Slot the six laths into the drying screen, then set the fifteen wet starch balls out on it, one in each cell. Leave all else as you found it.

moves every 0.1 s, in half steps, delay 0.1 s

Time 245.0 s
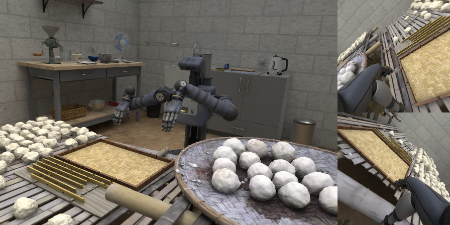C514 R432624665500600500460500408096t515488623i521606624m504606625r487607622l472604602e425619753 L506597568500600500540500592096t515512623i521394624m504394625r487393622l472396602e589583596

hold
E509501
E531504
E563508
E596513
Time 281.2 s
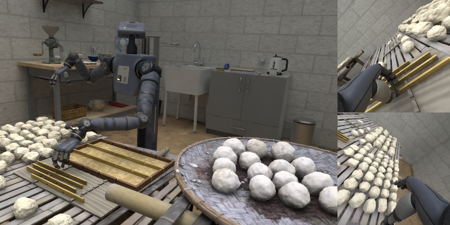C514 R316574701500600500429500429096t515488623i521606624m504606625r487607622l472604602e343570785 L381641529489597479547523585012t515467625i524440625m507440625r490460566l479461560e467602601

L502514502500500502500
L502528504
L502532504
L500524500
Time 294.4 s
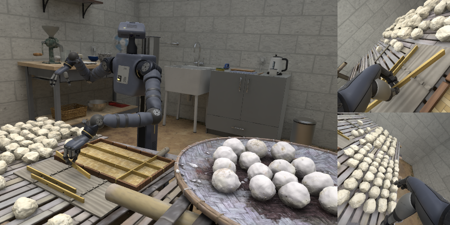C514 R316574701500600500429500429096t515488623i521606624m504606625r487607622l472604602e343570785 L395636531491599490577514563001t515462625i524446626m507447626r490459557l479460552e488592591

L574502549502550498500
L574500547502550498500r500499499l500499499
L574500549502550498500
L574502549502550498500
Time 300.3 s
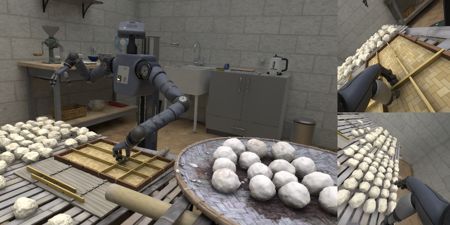C514 R316574701500600500429500429096t515488623i521606624m504606625r487607622l472604602e343570785 L447649567494600505582508444015t515469624i524440625m506440626r490459563l479461559e523575595

L489438491500492502500t500498500r500500502l500500501
L474434480500482504500r500500502
L453454466498468504500
L438482454497458506500r500501501
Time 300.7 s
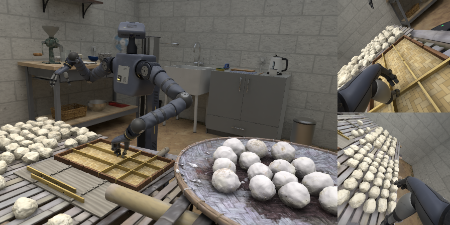C514 R316574701500600500429500429096t515488623i521606624m504606625r487607622l472604602e343570785 L444638565492600504586509449013t515467624i524440625m506440626r490459565l478461560e525569594

L432498450499454508500
L432500448499454508500
L430500448497452508500e467524491
L430500448497452508500e465520489
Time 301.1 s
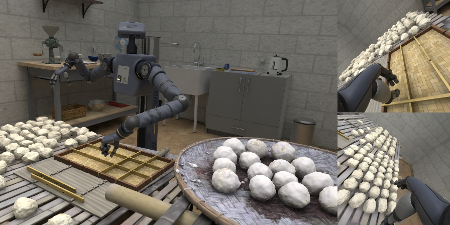C514 R316574701500600500429500429096t515488623i521606624m504606625r487607622l472604602e343570785 L430635554487599500597513479012t515467624i524440625m506440626r490460566l478461560e520574593

L430500448497454506500e459524488
L430500448497454506500
L430500448495452508500
L430500450495452508500
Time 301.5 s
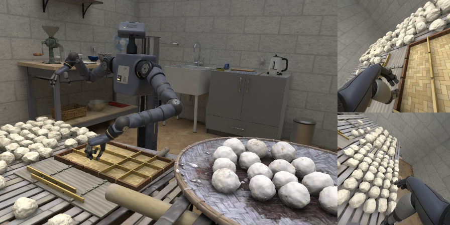C514 R316575701500600500429500429096t515488623i521606624m504606625r487607622l472604602e343570785 L415635543484598494598517513012t515467624i524440625m506440626r490460566l478461560e511579590

L428500450497452508500
L428500448497452506500
L428502448497452506500
L428500448495452506500
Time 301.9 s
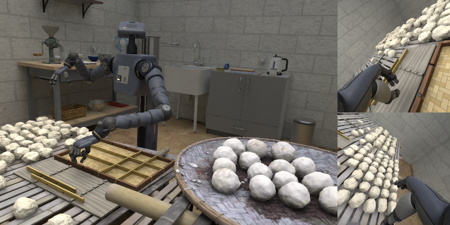C514 R316574701500600500429500429096t515488623i521606624m504606625r487607622l472604602e343570785 L399635531482597487586522546012t515467624i524440625m506440626r490460566l478461560e496587590

L430502450495452506500
L432502450495452506500
L436510452497456506500
L443518459498462504500
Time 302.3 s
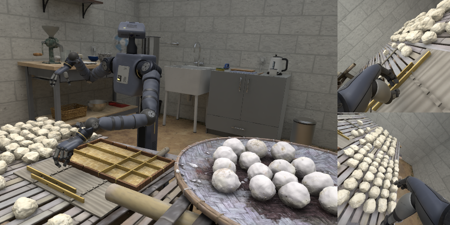C514 R316574701500600500429500429096t515488623i521606624m504606625r487607622l472604602e343570786 L384635520483596479564527572012t515467624i524440625m506440626r490460566l478461560e474595593

L464528475498476502500
L483532490498488500500
L496522498
hold
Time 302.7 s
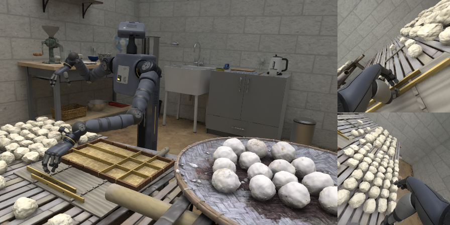C514 R316575701500600500429500429096t515488623i521606624m504606625r487607622l472604602e343570785 L376640514485596475548529583012t515467624i524440625m506440626r490460566l478461560e457595596

L500502500
hold
hold
hold
L498514500
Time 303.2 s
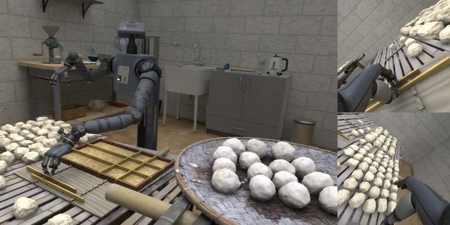C514 R316574701500600500429500429096t515488623i521606624m504606625r487607622l472604602e343570785 L376641514486596475548529583012t515467624i524440625m506440626r490460566l478461560e457595597

L496528500500502500500
L498530500
L500524498
L500512500
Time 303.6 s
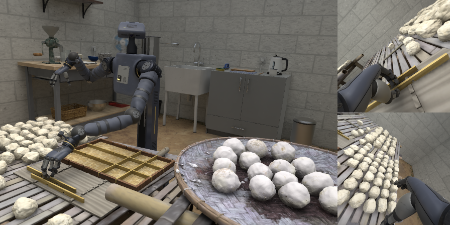C514 R316575701500600500429500429096t515488623i521606624m504606625r487607622l472604602e343570785 L375645514486596475549529582012t515467624i524440625m506440626r490460566l478461560e455595597

L500504500
hold
hold
hold
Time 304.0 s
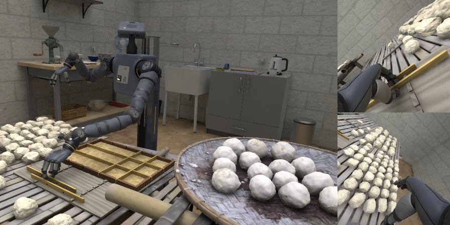C514 R316574701500600500429500429096t515488623i521606624m504606625r487607622l472604602e343570785 L375647513485596475549529582012t515467624i524440625m506440626r490460566l478461560e454595597

hold
Lt500495500i500505500m500506500
hold
Li500506500m500506500
Lt500496500i500506500m500506499
Lt500498499i499502499m500502498
